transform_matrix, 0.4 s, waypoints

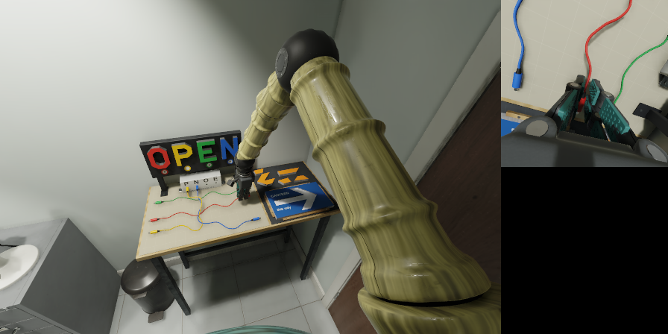R 805 -67 52, 5 6 -100, 97 22 7, 11. Camera 135 -10 755, 78 -11 -62, -14 -99 0
matrix: -0.225 0.973 0.055 0.805 0.973 0.221 0.058 -0.067 0.045 0.066 -0.997 0.052; gripper: 0.011

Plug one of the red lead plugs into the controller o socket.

matrix: -0.626 0.759 0.179 0.818 0.754 0.530 0.389 -0.015 0.200 0.378 -0.904 0.089; gripper: 0.000
